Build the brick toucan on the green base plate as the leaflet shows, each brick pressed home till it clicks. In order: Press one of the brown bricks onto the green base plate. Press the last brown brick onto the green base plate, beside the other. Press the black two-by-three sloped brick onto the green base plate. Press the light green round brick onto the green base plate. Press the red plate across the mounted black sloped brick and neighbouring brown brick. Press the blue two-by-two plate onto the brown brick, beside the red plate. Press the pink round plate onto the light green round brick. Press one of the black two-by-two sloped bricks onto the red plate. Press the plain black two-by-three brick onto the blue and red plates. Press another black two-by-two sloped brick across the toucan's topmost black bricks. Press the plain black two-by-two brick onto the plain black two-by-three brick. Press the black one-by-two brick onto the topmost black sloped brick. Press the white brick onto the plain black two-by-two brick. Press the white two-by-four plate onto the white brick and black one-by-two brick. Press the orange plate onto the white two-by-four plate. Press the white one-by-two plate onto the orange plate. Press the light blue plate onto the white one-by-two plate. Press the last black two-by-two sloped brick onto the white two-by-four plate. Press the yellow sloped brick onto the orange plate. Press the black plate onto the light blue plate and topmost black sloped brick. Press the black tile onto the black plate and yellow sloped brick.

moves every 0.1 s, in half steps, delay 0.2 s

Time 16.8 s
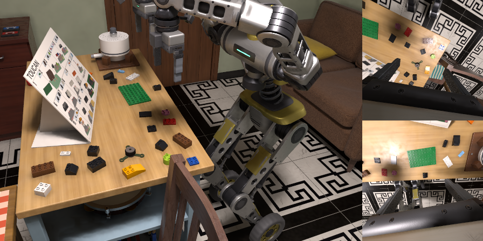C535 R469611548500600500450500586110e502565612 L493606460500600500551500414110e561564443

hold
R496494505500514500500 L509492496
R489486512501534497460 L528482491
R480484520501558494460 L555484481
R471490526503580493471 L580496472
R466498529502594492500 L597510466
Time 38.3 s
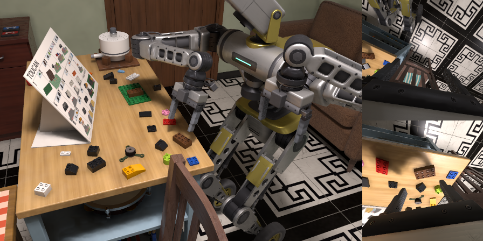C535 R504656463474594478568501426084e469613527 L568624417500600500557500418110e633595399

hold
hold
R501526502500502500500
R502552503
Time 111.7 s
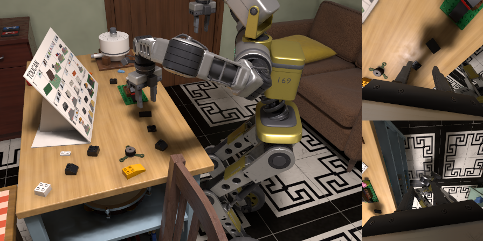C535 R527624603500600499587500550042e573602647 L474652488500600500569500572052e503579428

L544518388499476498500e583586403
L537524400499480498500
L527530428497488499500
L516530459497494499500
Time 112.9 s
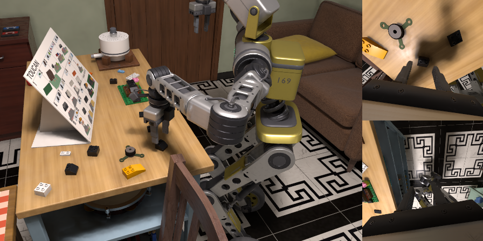C535 R527624603500600500587500550042e573602647 L487664455500600500550500587052e529605396

L500524500
hold
L500500500
L500500500501500502467
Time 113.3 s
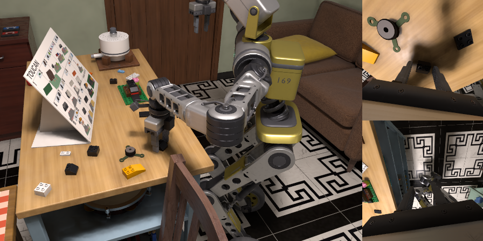C535 R527624603500600500587500550042e573602647 L487671455501600500549500587052e528607397

hold
hold
hold
hold
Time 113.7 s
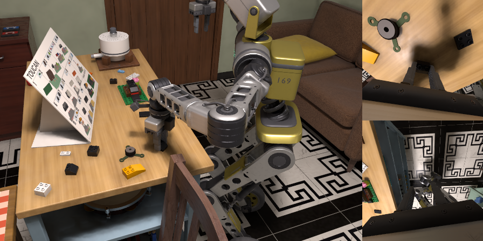C535 R527624603500600500587500550042e573602647 L487671455500600500549500587031e529607396

hold
L494476499500502500500
L486450497500506500500
L467436497499516498500
L452436496499524498500
L453450494500522500500
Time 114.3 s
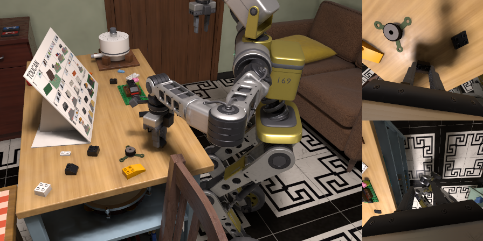C535 R527624603500600500587500550042e573602647 L485664454500600500552500585031e527604397

L466470496500514500500
L483488496500506500500
hold
hold
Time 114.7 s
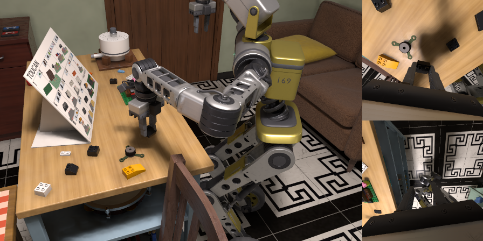C535 R527624603500600500587500550042e573602647 L476655454500600500563500578031e524601399

L500500500
hold
B500500492
B500500479
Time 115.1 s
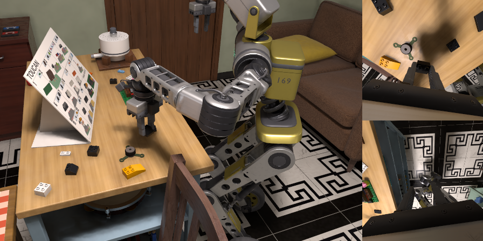C535 R527624603500600500587500550042e573602647 L476655453500600500563500578031e524601399

L499500503 B500500464
R501500502 B500500451
B500500441
L498500501 B500500433
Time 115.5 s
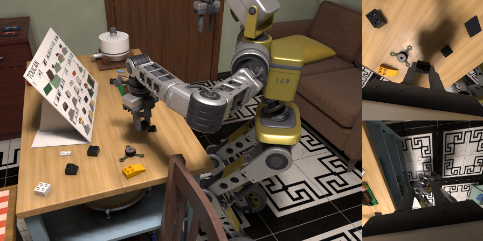C535 R534624607500600500590500543042e581602648 L471655462500600500569500572031e517601403

B500500429
R503500501 L500500500500502500500 B500500428
B500500430
R500500500 L500500500501500502500 B500500436
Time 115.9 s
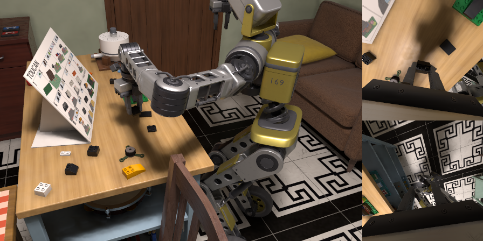C535 R556624615500600499598500521042e613603643 L461655489500600500584500554031e490601423

L500500500 B500500445
B500500457
B500500470
R497500499 L501500497 B500500485
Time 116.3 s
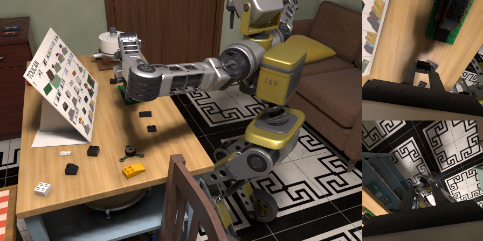C535 R572624618500600500600500505042e631603637 L459655508500600500592500540031e478601436

hold
hold
hold
L500500500
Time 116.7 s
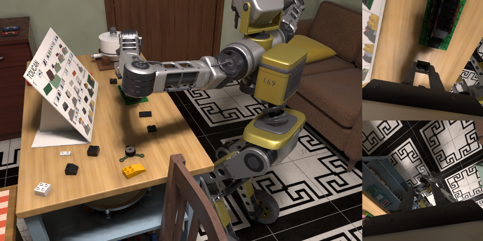C535 R575624618500600500600500501042e638602634 L458655512500600500593500537031e474601442

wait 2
L498490518
L494482542
L489486571
L485496591
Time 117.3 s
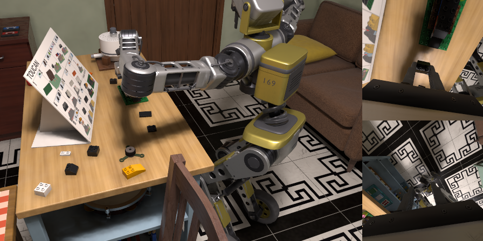C535 R575624618500600500600500501042e637602634 L458653515500600500593500537031e472598445

L484506594
L488514584
L490518559
L494518535
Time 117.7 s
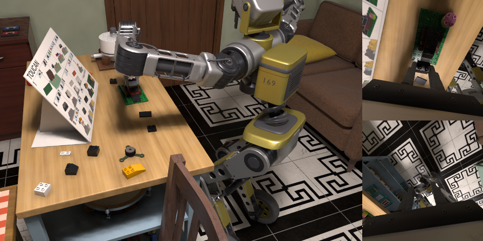C535 R575624618500600500600500501042e637602634 L455653531500600500593500536031e467593460

L495512515
hold
L500500500
hold
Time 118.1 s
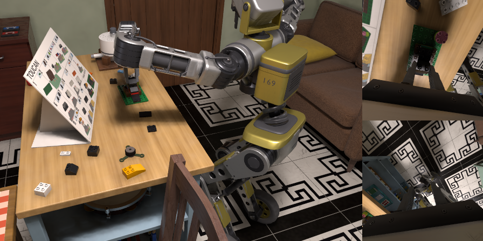C535 R575624618500600500600500501042e637602634 L454656540500600500593500537031e465593469

hold
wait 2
L503500498510500515500e506494477
L507500496517502530500
L507502496514502522500
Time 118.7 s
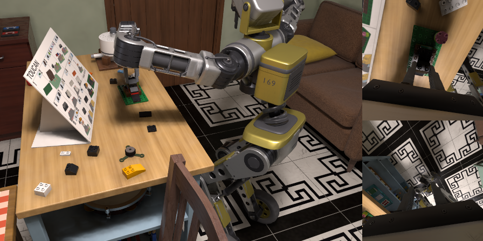C535 R575624618500600499600500501042e637602634 L454656540498600501593501537031e465593469

L502504499505500508500
L496504500
L494502499
L494500502
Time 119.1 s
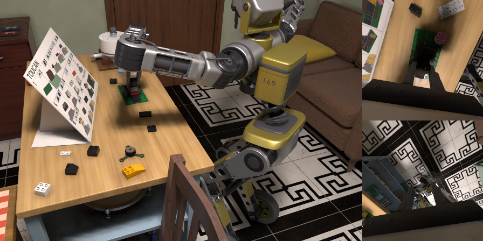C535 R575624618500600499600500501042e637602634 L454657540485598509593511536031e466593463

L496502505499500498500
L498502504496500493500
L501502502493500485500
L501504502490500480500
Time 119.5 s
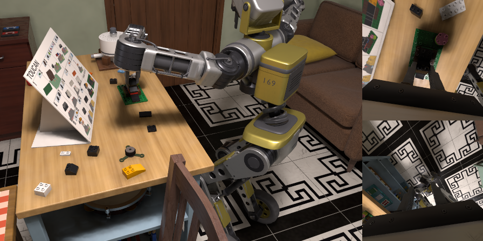C535 R575624618500600500600500501042e637602634 L454657540486599508593510536031e466593464

L500508500487500480500
L501518497490500488500
L501528494
L501526494
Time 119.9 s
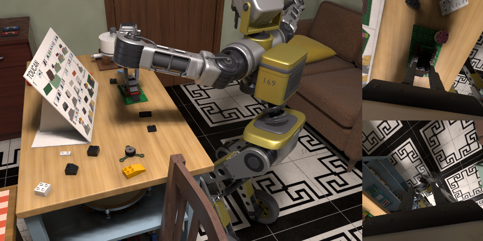C535 R576624618500600500600500501042e637602634 L454658540500600500593500536031e465593470

hold
L501514497
L501504497
L501502497
hold
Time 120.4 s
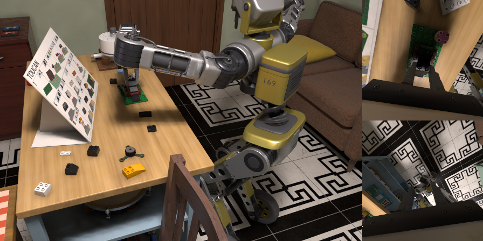C535 R576624618500600500600500501042e637602634 L454658540500600500593500536031e464594469

L500502500500500500500
hold
L500502500500500500511
hold
hold
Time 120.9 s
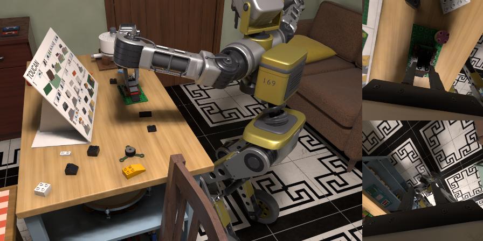C535 R575624618500600500600500501042e637602634 L454658540500600500593500536040e464594469

hold
L500496500
L500474500e504484500
L498452494500502500510
L493442467500508500500
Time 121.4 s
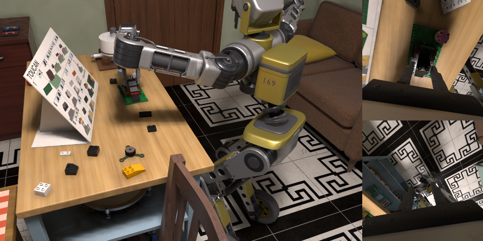C535 R575624618500600500600500501042e637602634 L454658540500600500593500536042e465593469

L484446432500516500500
L478462404500526500500
L476478389500534500500
L474490383499540498500
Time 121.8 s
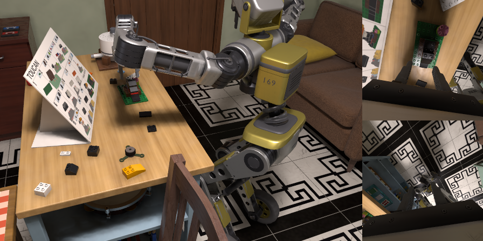C535 R575624618500600499600500501042e637602634 L452647533500600500595500530052e467591462

L474498383499540498500
L476506394498534501500
L481514408498526501500
L485520436497518499500
